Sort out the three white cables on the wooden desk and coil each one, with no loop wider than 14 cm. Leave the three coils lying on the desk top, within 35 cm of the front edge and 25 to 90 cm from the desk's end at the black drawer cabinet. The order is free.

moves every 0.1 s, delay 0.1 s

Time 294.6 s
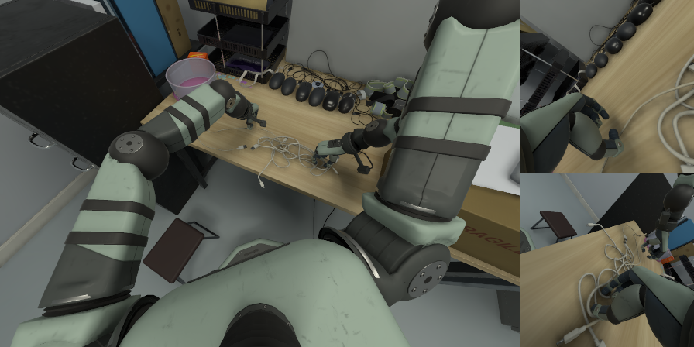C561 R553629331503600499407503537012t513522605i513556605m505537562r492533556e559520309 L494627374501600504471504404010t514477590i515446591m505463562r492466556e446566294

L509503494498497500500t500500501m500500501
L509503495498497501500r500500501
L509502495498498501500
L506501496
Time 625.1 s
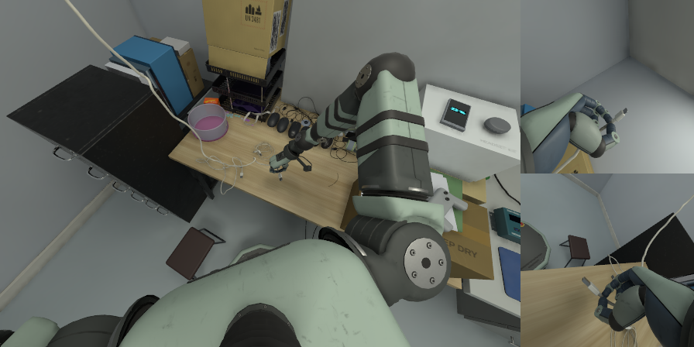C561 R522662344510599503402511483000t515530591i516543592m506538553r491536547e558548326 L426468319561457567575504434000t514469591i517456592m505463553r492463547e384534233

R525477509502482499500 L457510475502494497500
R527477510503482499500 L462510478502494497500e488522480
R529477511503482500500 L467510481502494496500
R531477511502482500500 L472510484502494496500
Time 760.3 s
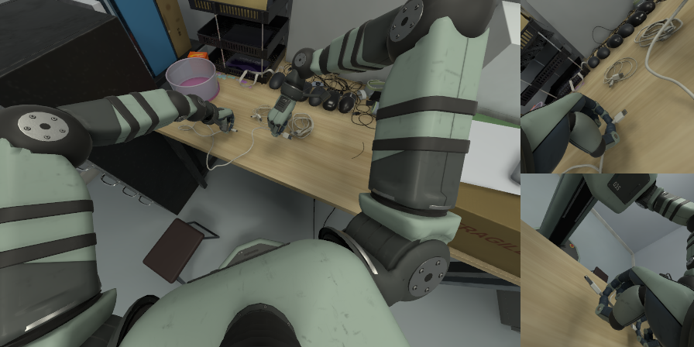C561 R516609347499600500435500424000t515533590i516544592m505538553r492536547e552525314 L471624365514599497462502407000t515469591i516457592m505464558r492465551e426546287

R513498494500492500500 L491471497495494483500
R513498494500492499500 L492469496495495482500
R514499494500492499500 L492468496495495482500e477505491
R514499494500491500500 L491467496495495483500e478506491
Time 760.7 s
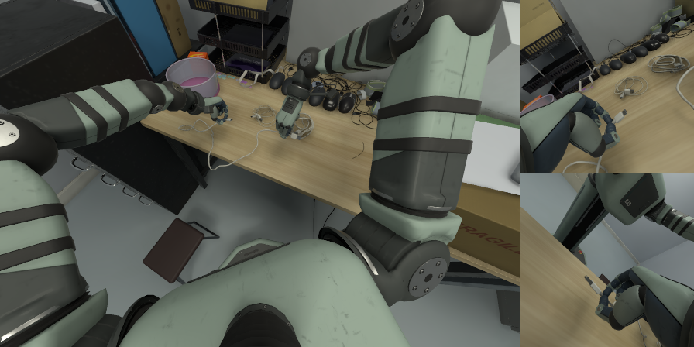C561 R523608345500600500446500416000t515533590i516544592m505538553r492536547e552524313 L468610364543590491472504404000t515469591i516457592m505464558r492465551e414545281

R514499494500491500500 L490467496495495483500
R515500494500491500500 L491465496495495483500
R515500494500491500500 L491465496495495483500
R515500494500490500500 L491465496495495483500m500500501r500500501
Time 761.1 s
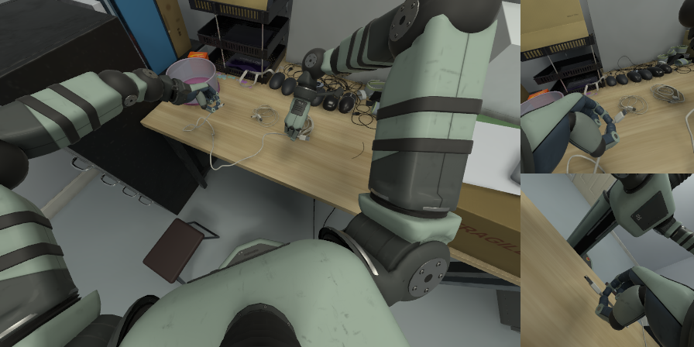C561 R529608343499600500458500409000t515533590i516544592m505538553r492536547e551523312 L465595363564576489480502402000t515469591i516457592m505464558r492465551e406546276

R516500494500490500500 L491466496495495483500
R516500494500491500500 L491466495496495483500
R517500494500491500500 L491465495498494483500
R516500494501491500500 L491465495500493484500
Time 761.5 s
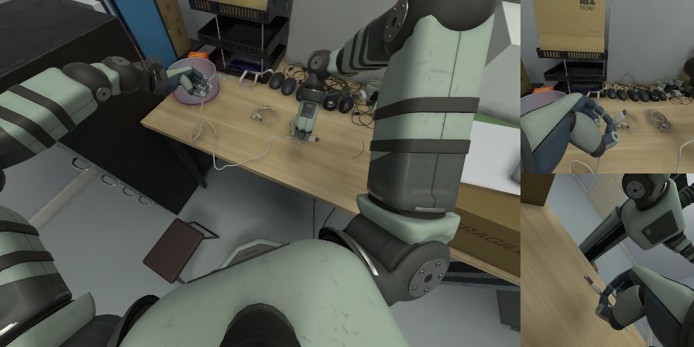C561 R536609341499600500471499404000t515533590i516544592m505538553r492536547e548522312 L462579361582557491489501401000t515469591i516457592m505464559r492465552e399548271

R516501494500491500500 L491464494501492485500
R517501494500491500500 L491464494501492485500
R518502494500491500500 L491463494501492485500
R518502494500490500500 L491462494501492484500
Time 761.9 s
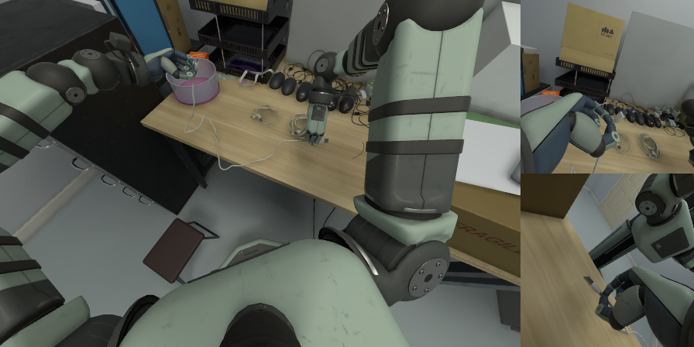C561 R544609339499600500485500401000t515533590i516544592m505538553r492536547e544522311 L459564360593537502501503400000t515469591i516457592m505464559r492465552e392549265

R518502494500490499500 L491462494501492484500
R519502494500491499500 L491462494500492485500
R519502493500491500500 L491461494500492485500
R518503494500491500500 L492463494501493486500e494504493
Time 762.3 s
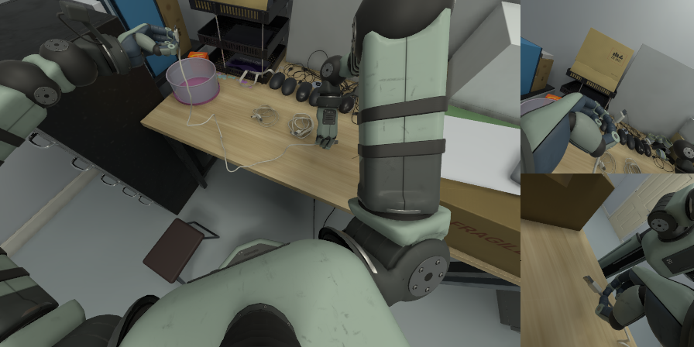C561 R552610337500600499499499400000t515533590i516544592m505538553r492536547e537523312 L455547358598515514514501401000t515469591i516457592m505464559r492465552e388550259

R512502496 L495477496501495491500
L498492498
hold
hold
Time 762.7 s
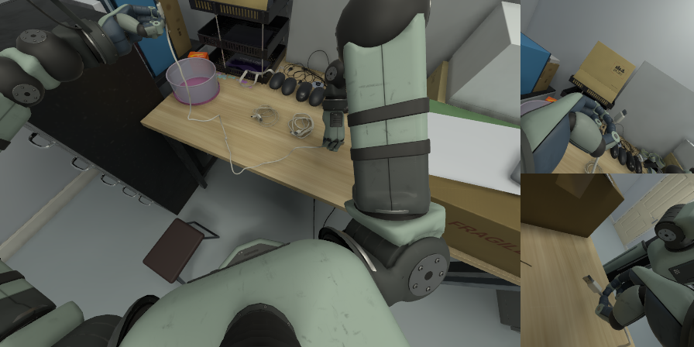C561 R554611336500600499503499400000t515533590i516544592m505538553r492536547e534524312 L453540358598508518518501402000t515469591i516457592m505464559r492465552e387551258

hold
hold
L501500499
L502500499
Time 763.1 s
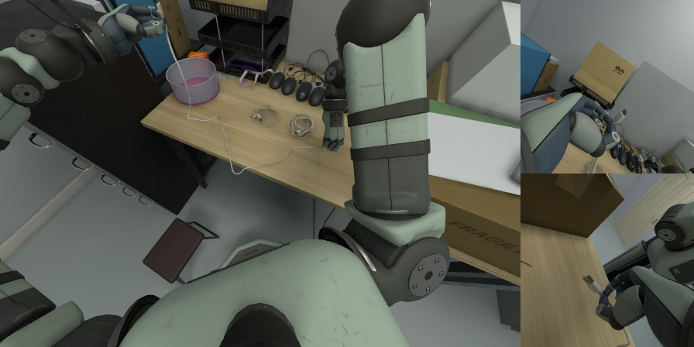C561 R554611336500600499503499400000t515533590i516544592m505538553r492536547e534524312 L453540358598508518518501402000t515469591i516457592m505464559r492465552e387551258

hold
hold
hold
L500499499
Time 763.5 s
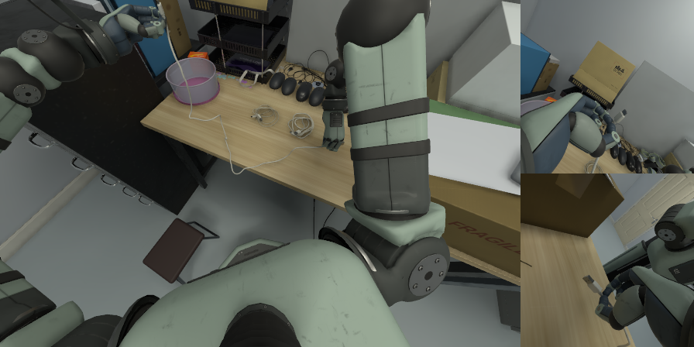C561 R554611336500600499503499400000t515533590i516544592m505538553r492536547e534524312 L454540358598508518518501402000t515469591i516457592m505464559r492465552e387551258

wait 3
R504502498501500503500 L485488486501499496500
R508504497501501505500 L469476473502499491500
R509505495500502506500 L461471467503498489500
R510505496500502506500 L463473468502498489500
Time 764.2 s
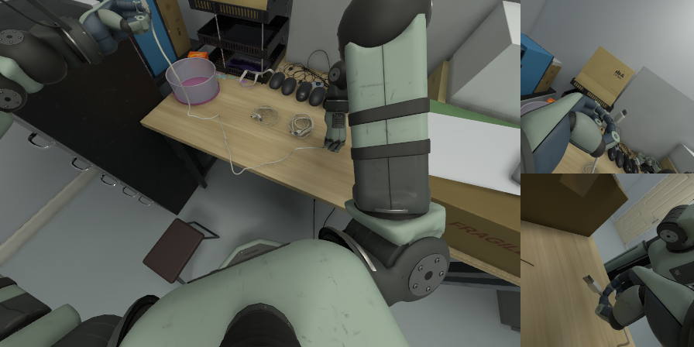C561 R556612335495600500502500400000t515533590i516544592m505538553r492536547e537525313 L445534351598499520520501402000t515469591i516457592m505464559r492465552e381552248

R510506497500502506500 L464473470502499489500
R510506497500502505500 L464474471502499490500
R510506497500502505500 L464476471503498490500
R510506497500502506500 L464476470503498489500
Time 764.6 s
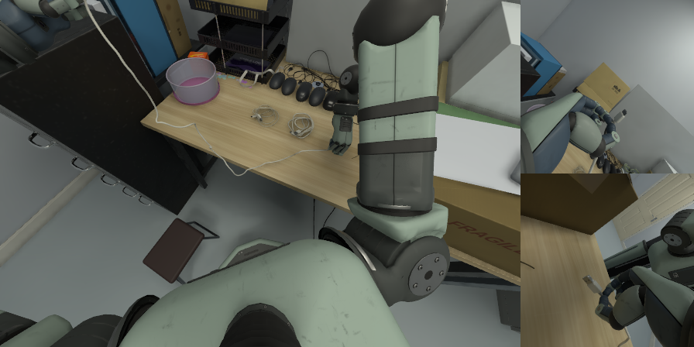C561 R560615334487599500499500400000t515533590i516544592m505538553r492536547e543526315 L429522339596483522523501403000t515469591i516457592m505464559r492465552e376555235

R510505497500501506500 L465477470502499489500
R510505497500501506500 L466478471502499489500
R510506497500502506500 L464479471503498490500
R510506497500502505500e519503501 L464479471503498490500
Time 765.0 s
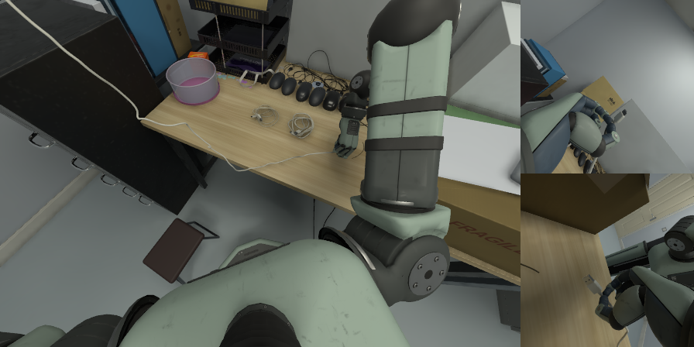C561 R564617334478598500497499400000t515533590i516544592m505538553r492536547e550528317 L414512327591467524525500403000t515469591i516457592m505464559r492465552e374559224

R510506497500502505500 L462479470503499490500
R510505497501502506500 L462479469503499491500
R510506497501502506500 L461480470503499491500
R510506497500502506500 L463481471503499491500
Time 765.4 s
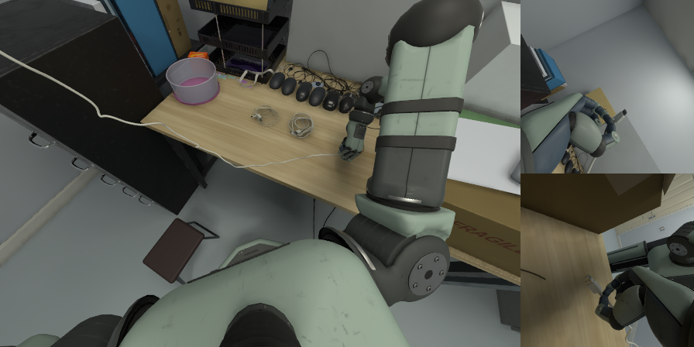C561 R568620333470595501494500400000t515533590i516544592m505538553r492536547e558530317 L397503314585453524528500404000t515469591i516457592m505464559r492465552e374561215

R510506498500502506500 L466483473503498491500
R510505498500501505500 L470484476503498491500
R506503498500501503500 L475487480503499492500
L479490484503499493500
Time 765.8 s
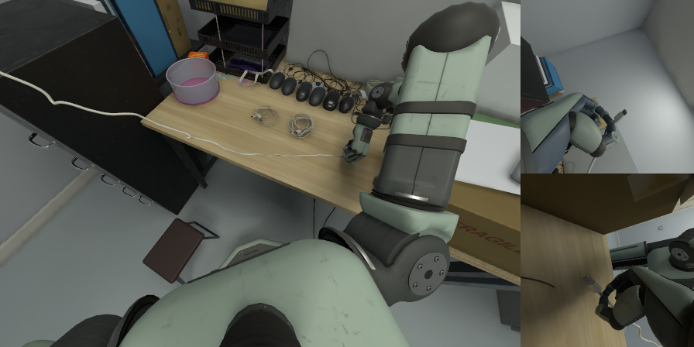C561 R571622332463593502492499400000t515533590i516544592m505538553r492536547e565532317 L382496304577442524530500405000t514469591i516457592m505464559r492465552e374563210

R500500499 L484493488502498494500
L487494491501498496500
L493496494501499498500
hold
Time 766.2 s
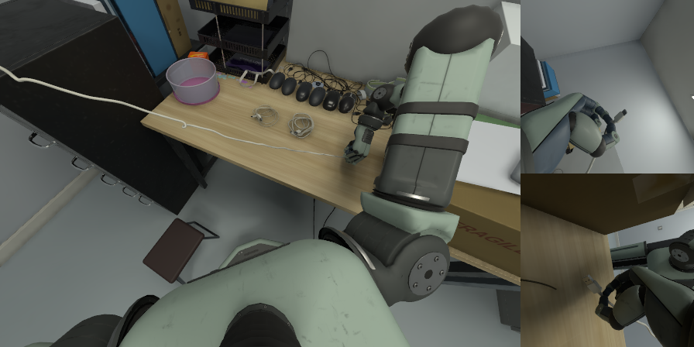C561 R572622332462593502492499400000t515533590i516544592m505538553r492536547e565532317 L375493300572435524532500405000t514469591i516457592m505464559r492465552e375564208

hold
hold
hold
hold
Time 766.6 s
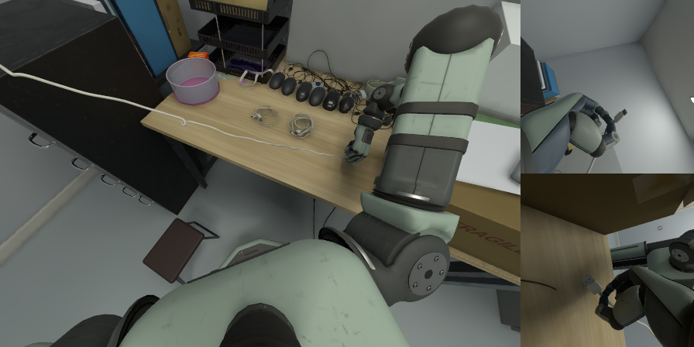C561 R571622332462593502492499400000t515533590i516544592m505538553r492536547e565532317 L375493299572435524532500405000t514469591i516457592m505464559r492465552e375564208

L502499499
R502500500
hold
hold
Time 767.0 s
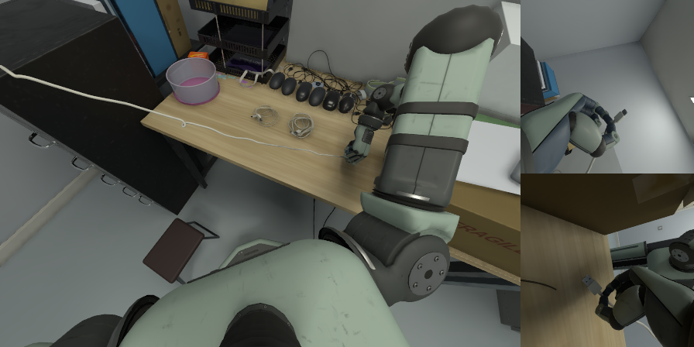C561 R572622332462593502492499400000t515533590i516544592m505538553r492536547e565533317 L375493300572435524532500405000t514469591i516457592m505464559r492465552e375564208

R500499499
hold
hold
hold
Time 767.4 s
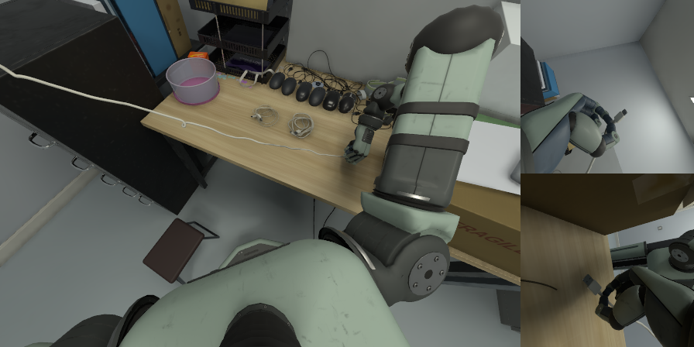C561 R572622332462593502492499400000t515533590i516544592m505538553r492536547e565533317 L375493300572435524532500405000t514469591i516457592m505464559r492465552e375564208

hold
hold
hold
hold
